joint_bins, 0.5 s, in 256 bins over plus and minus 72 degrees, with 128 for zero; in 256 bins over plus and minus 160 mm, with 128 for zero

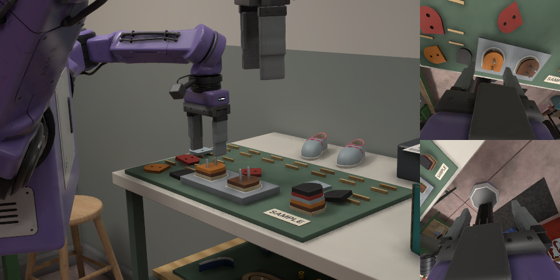R joints 153 41 62 105 96 120 -166, 393 -160 1178, 0 0 -100, 0 -100 0, 94. L joints 138 84 48 128 -47 -111 111, 385 325 949, -1 0 -100, 53 -85 0, 65. Torso joints 706. Camera 220 -910 1274, 13 96 -24, 99 -15 -4

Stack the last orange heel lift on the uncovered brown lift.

128 128 128 128 128 128 128 255 116 184 152 140 137 79 152 177 128
